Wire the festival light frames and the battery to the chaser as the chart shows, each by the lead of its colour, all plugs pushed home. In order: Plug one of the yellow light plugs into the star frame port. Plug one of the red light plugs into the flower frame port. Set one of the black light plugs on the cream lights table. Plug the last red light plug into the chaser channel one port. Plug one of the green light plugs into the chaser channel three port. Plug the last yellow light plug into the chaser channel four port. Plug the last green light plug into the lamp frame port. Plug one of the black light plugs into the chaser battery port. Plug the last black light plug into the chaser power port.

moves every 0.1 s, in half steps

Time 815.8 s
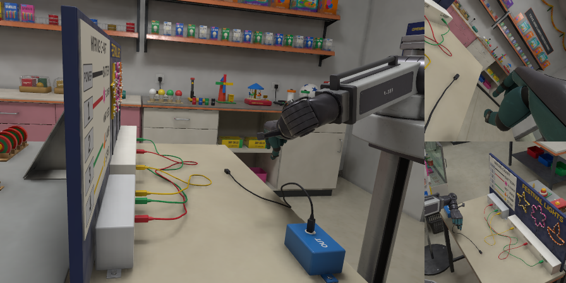C513 R545554484509588546484455588013t515525622i515570623m506536587r491531578l482532570e570515448

R468526599493550535500
R468526599495550535500
R466528601496552537500
R464530602496552537500
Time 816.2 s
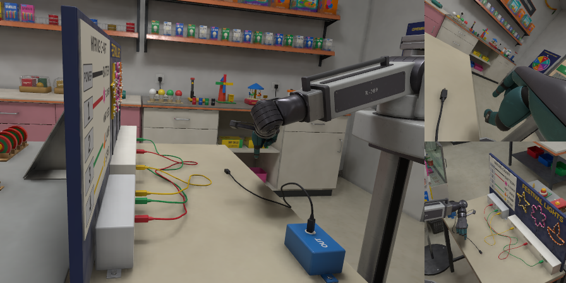C513 R540559502503591541523460589013t515525622i515570623m506536587r491531578l482532570e557518465

R465532604496554537500
R464534606498556538500
R462536608499558540500
R462536607498558538500
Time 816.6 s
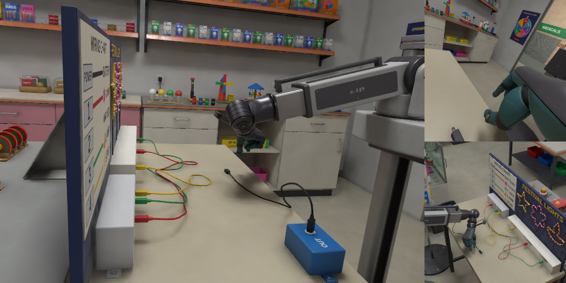C513 R531567526493592539569476568013t515525622i515570623m506536587r491531578l482532570e543521485

R464534600500556535500
R467532590501550533500
R473528574501542527500
R478522560500536523500
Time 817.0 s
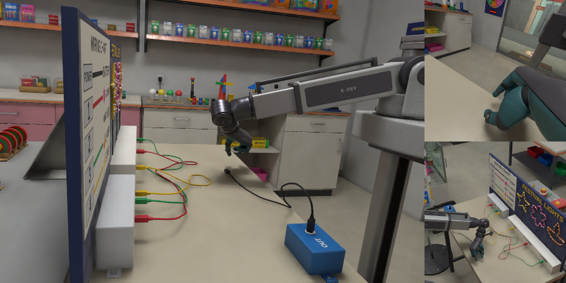C513 R525574544488590543592494539013t515525622i515570623m506536587r491531578l482532570e531525505

R482516545501526516500
R489510528501516510500
R496504514502508506500
hold
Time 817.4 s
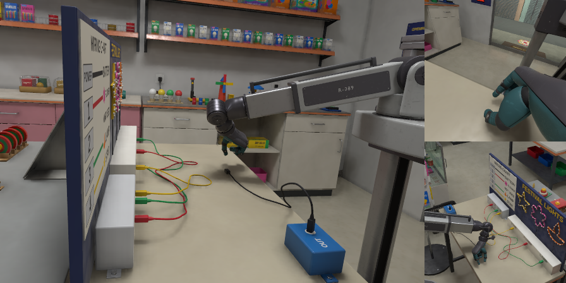C513 R523575549486588545596500529013t515525622i515570623m506536587r491531578l482532570e528526513

R498500499500500500500
R498500499
hold
hold
B502506500
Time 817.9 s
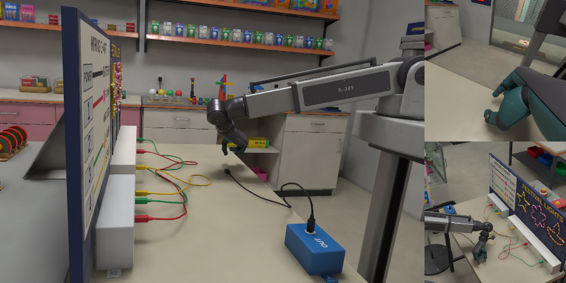C513 R523575549486588545596500529013t515525622i515570623m506536587r491531578l482532570e527525513

B507517500
B512531499
B516542499
B520551499
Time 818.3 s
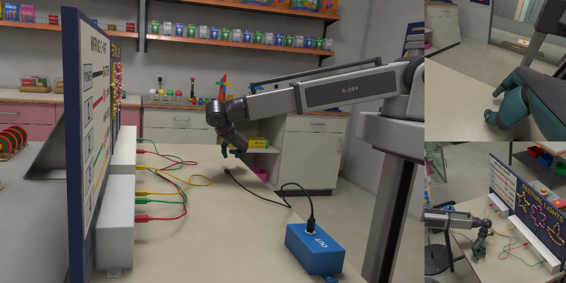C513 R522576540486589544596500529013t515525622i515570623m506536587r491531578l482532570e527525501

B521552500
B519550499
B516542499
B511529500
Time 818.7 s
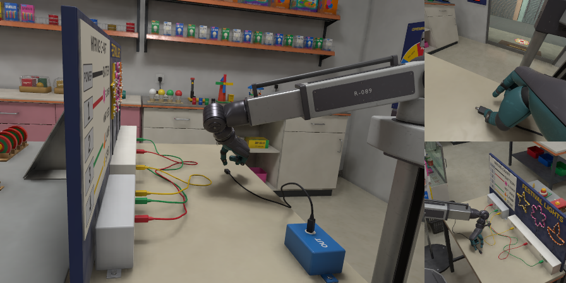C513 R521575517486588545596500529013t515525622i515570623m506536587r491531578l482532570e525525479

B506515500
hold
hold
hold
